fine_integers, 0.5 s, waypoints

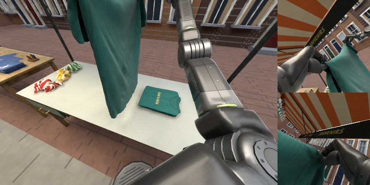R 727 -352 1510, 82 43 -38, 34 17 93, 0, tips 15 38 125, 21 50 126, 4 47 126, -12 47 122, -28 49 110. L 413 -32 1512, 76 -31 -57, -53 22 -82, 0, tips 14 -38 125, 22 -51 126, 3 -50 125, -12 -47 122, -28 -49 109. Base. Head -25 45. Camera 68 -36 1476, 64 -30 -71, -42 -91 0
72739,-35220,150960,11513,18923,12740,0,1489,3811,12499,2063,5008,12555,405,4718,12576,-1225,4692,12187,-2792,4877,10962,41317,-3241,151186,-13324,19998,-10395,0,1440,-3828,12468,2209,-5062,12577,321,-4976,12457,-1222,-4684,12162,-2792,-4910,10938,0,0,0,-4359,7847

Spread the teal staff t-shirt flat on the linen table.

72695,-35191,149507,11725,18777,12506,44,1918,7146,10864,1913,3061,11638,448,3836,11992,-1225,4775,12189,-2796,4914,10959,41216,-3159,149690,-13325,20002,-10396,0,1895,-7079,10831,1926,-3054,11669,462,-4145,12004,-1220,-4736,12158,-2784,-4908,10938,8,12,3,-4353,7845
